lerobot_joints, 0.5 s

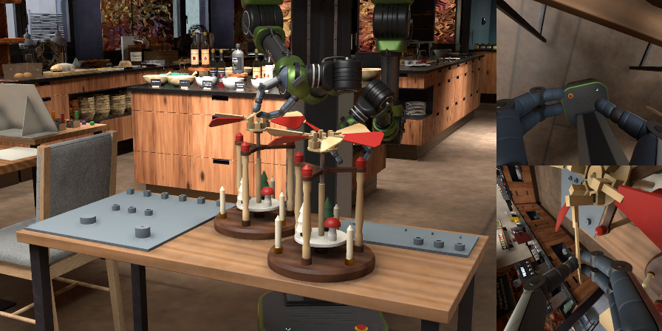R joints -17 56 47 -96 -105 -100, 738 -243 327, 6 -79 -62, 5 62 -78, 0, tips 0 -8 145, 12 7 146, -12 6 146. L joints -18 -6 130 45 -107 108, 382 40 109, 14 -9 -99, -29 -96 4, 40, tips 0 29 129, 12 -28 131, -12 -28 130. Torso joints 612. Base. Camera 2404 -277 539, -98 0 -21, 0 100 -1
{"right_j1.pos": -17.0, "right_j2.pos": 56.3, "right_j3.pos": 46.9, "right_j4.pos": -95.7, "right_j5.pos": -105.5, "right_j6.pos": -99.7, "right_grip.pos": 0, "right_thumb_x.pos": 0.0, "right_thumb_y.pos": -7.7, "right_thumb_z.pos": 144.5, "right_index_x.pos": 11.5, "right_index_y.pos": 6.6, "right_index_z.pos": 145.7, "right_middle_x.pos": -11.5, "right_middle_y.pos": 5.6, "right_middle_z.pos": 146.3, "left_j1.pos": -18.0, "left_j2.pos": -6.0, "left_j3.pos": 129.6, "left_j4.pos": 44.8, "left_j5.pos": -107.0, "left_j6.pos": 108.0, "left_grip.pos": 32, "left_thumb_x.pos": 0.0, "left_thumb_y.pos": 29.1, "left_thumb_z.pos": 129.3, "left_index_x.pos": 11.5, "left_index_y.pos": -27.6, "left_index_z.pos": 130.7, "left_middle_x.pos": -11.5, "left_middle_y.pos": -27.9, "left_middle_z.pos": 130.5, "t1.pos": 612.3, "forward.pos": 0.0, "left.pos": 0.0, "turn_left.pos": 0.0}

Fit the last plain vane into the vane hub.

{"right_j1.pos": -17.0, "right_j2.pos": 54.8, "right_j3.pos": 48.6, "right_j4.pos": -95.5, "right_j5.pos": -104.5, "right_j6.pos": -100.3, "right_grip.pos": 0, "right_thumb_x.pos": 0.0, "right_thumb_y.pos": 7.6, "right_thumb_z.pos": 137.3, "right_index_x.pos": 11.5, "right_index_y.pos": -5.7, "right_index_z.pos": 139.9, "right_middle_x.pos": -11.5, "right_middle_y.pos": -9.5, "right_middle_z.pos": 138.7, "left_j1.pos": -18.0, "left_j2.pos": -6.0, "left_j3.pos": 129.5, "left_j4.pos": 44.8, "left_j5.pos": -107.0, "left_j6.pos": 107.9, "left_grip.pos": 32, "left_thumb_x.pos": 0.0, "left_thumb_y.pos": 28.7, "left_thumb_z.pos": 129.2, "left_index_x.pos": 11.5, "left_index_y.pos": -27.6, "left_index_z.pos": 130.6, "left_middle_x.pos": -11.5, "left_middle_y.pos": -28.0, "left_middle_z.pos": 130.4, "t1.pos": 612.3, "forward.pos": 0.0, "left.pos": 0.0, "turn_left.pos": 0.0}
